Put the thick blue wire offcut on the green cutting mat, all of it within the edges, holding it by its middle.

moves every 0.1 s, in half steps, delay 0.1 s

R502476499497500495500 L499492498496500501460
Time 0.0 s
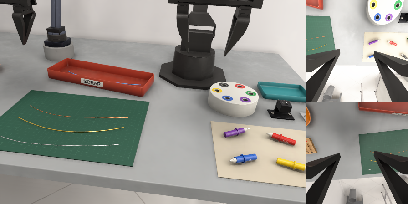C531 R421549390499600501599502489066 L530541362500600501599500488066

L493494504496490501460
L480496513496476501460
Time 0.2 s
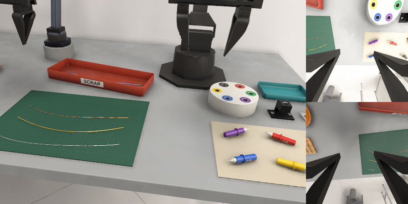C531 R421549390499600501599502489066 L530541362500600501599500488061

L458500530496462501462
L434502548496456501500
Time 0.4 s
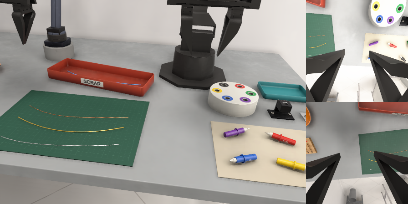C531 R421549390499600501599501489066 L528542363501600501600499497043

L413506564496454501500
R500480500 L399510577496454501500
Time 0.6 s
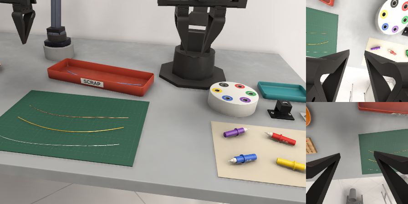C531 R421549390499600501599501489066 L523543366501600501599499511025

L390514585496454501500
L387516588496456501500
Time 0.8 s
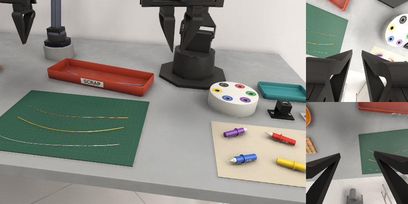C531 R421549390499600501599501489066 L515544373501600501597499525018

L386516590496456501500
L391516589496456501500
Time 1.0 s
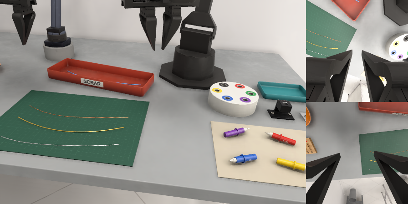C531 R420549390498600501599502489066 L506546380501600501592498539018

L393514590498456501500
L393514588497456503500
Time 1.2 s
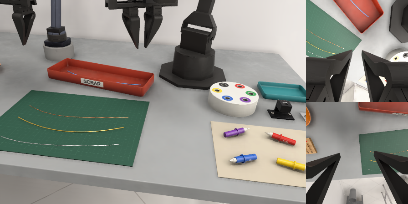C531 R420549390498600501599502489066 L497548387502600501586498551018

L392520585498456501500
L388532584498456501500
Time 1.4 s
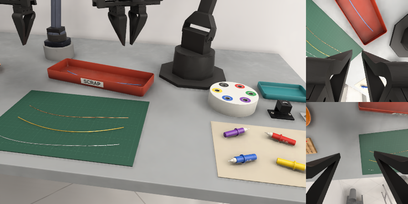C531 R420549390498600501599502489066 L489549394501600500578499563018

L389544580498456501500
L391554575497454503500
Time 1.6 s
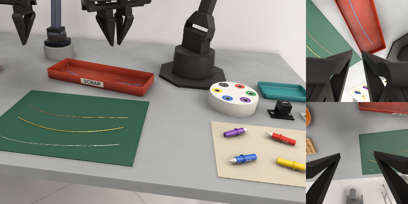C531 R420549390498600501599502489066 L481552401502600501568498573018

L406568558497454503500
L428584541496454505500
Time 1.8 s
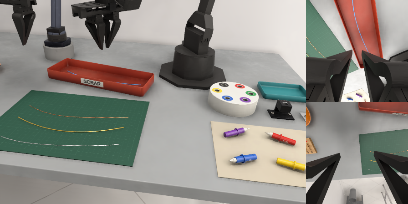C531 R420549390498600501599502489066 L473557408502600500557498582018

L452584522498454506500
L478574510499454504500
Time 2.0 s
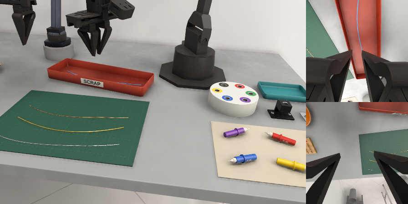C531 R420549390498600501599502489066 L467564411501600500546500589018

L494552505499462502500
hold
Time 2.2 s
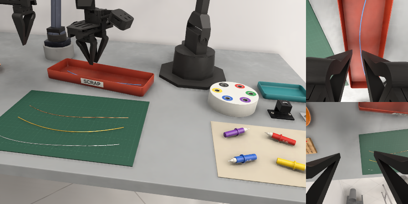C531 R420549390498600501599502489066 L466570412501600500534500594018

hold
hold
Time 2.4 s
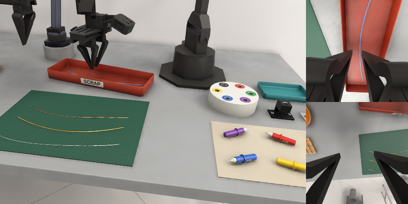C531 R420549390498600501599502489066 L466572412501600500528500596018

L498502499
L503514503500496500500
L509526505502494501500
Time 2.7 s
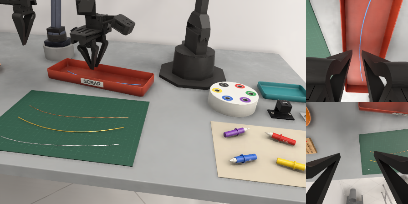C531 R420549390498600501599502489066 L466572412501600500527500596018

L510536507502492501500
L508540507502492501500
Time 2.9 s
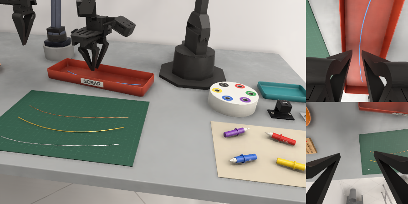C531 R420549390498600501599502489066 L467574412501600500526500597018

L505538506
L501532504
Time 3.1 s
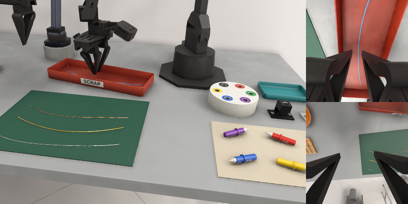C531 R420549390498600501599502489066 L468577413501600501524499597018

L499522502
hold
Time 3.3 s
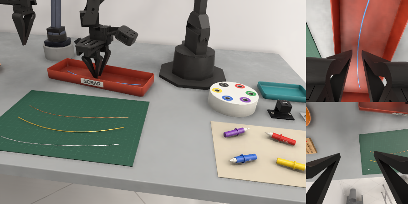C531 R420549390498600501599502489066 L468580413501600501523499597018

hold
hold
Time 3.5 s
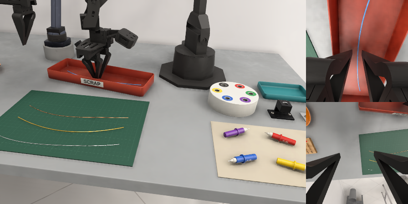C531 R420549390498600501599502489066 L468581413501600501523499597018

L499500502500500500490
hold
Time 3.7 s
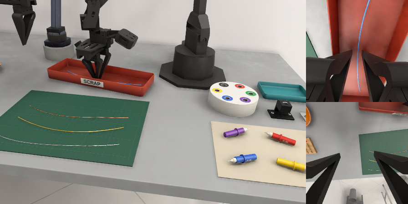C531 R420549390498600501599502489066 L468582413501600501523499597018

L499502504
hold
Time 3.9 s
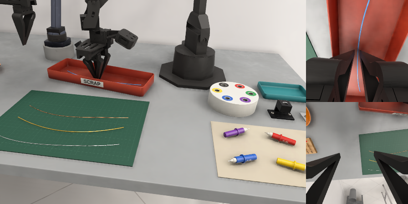C531 R420549390498600501599502489066 L468582413501600501523499597007

hold
L498502501
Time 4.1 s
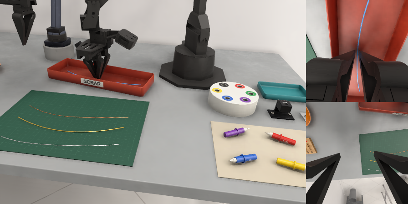C531 R420549390498600501599502489066 L468582413501600501523499597007

L498506499
hold
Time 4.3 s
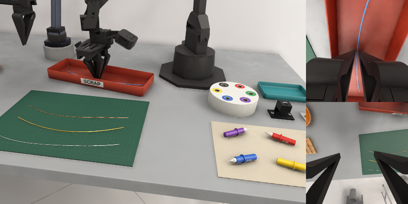C531 R420549390498600501599502489066 L468582413501600501523499597007

hold
hold
L500502500500500500497
